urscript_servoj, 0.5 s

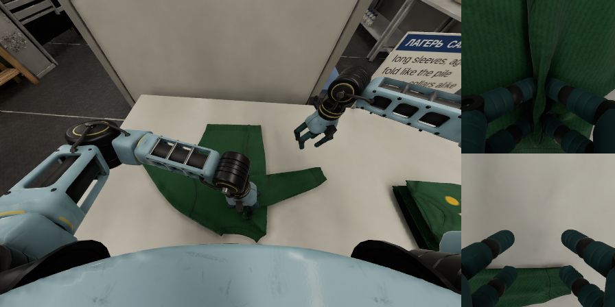R joints 98 64 -103 111 -91 83 -52, 454 -275 91, 4 -1 -100, 14 -99 1, 39, tips 19 -28 131, 19 28 131, -19 27 131, -19 -27 131. L joints 72 18 -95 126 -113 80 13, 255 -49 26, -2 -21 -98, -8 -97 21, 0, tips 18 10 129, 19 -6 127, -19 -8 129, -19 9 129. Torso joints 641. Base. Head 0 57. Camera 123 -2 527, 54 0 -84, 0 -100 0
servoj([1.7187, 1.1215, -1.7935, 1.9369, -1.5796, 1.4441, -0.9050]) # right
rq_move(166) # right
set_thumb([0.019, -0.028, 0.131]) # right
set_index([0.019, 0.028, 0.131]) # right
set_middle([-0.019, 0.027, 0.131]) # right
set_ring([-0.019, -0.027, 0.131]) # right
servoj([1.2568, 0.3185, -1.6569, 2.1949, -1.9697, 1.3950, 0.2310]) # left
rq_move(254) # left
set_thumb([0.018, 0.010, 0.129]) # left
set_index([0.019, -0.006, 0.127]) # left
set_middle([-0.019, -0.008, 0.129]) # left
set_ring([-0.019, 0.009, 0.129]) # left
set_torso([0.641])
set_base([0.000, 0.000, 0.0000])
set_head([-0.0002, 1.0005])

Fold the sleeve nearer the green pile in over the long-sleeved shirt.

servoj([1.6944, 1.3705, -1.8122, 2.1427, -1.6174, 1.4513, -1.0019]) # right
rq_move(165) # right
set_thumb([0.019, -0.027, 0.131]) # right
set_ring([-0.019, -0.028, 0.131]) # right
rq_move(255) # left
set_thumb([0.018, -0.010, 0.118]) # left
set_index([0.019, 0.020, 0.110]) # left
set_middle([-0.019, 0.021, 0.110]) # left
set_ring([-0.019, -0.021, 0.109]) # left
set_base([0.000, 0.000, -0.0003])
